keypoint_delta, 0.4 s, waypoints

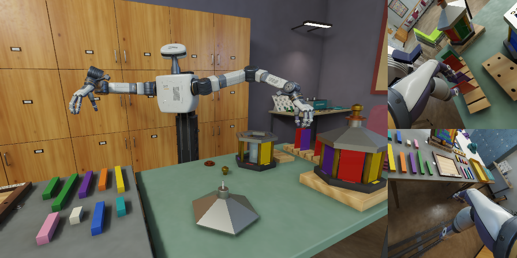R -575 86 971, 0 100 0, -35 0 -94, 96, tips 15 -12 123, 21 106 124, 4 106 125, -13 107 122, -28 104 102. L 576 205 972, 0 100 0, -25 0 97, 22, tips 15 -29 124, 24 -65 126, 6 -66 125, -10 -40 66, -22 -39 59. Base. Camera 368, -1 21 98, 100 4 0

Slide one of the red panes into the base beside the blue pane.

R500500500 L500515500503499486496499514t500492500i500510500m500508501r500500500l501500500 B500500500
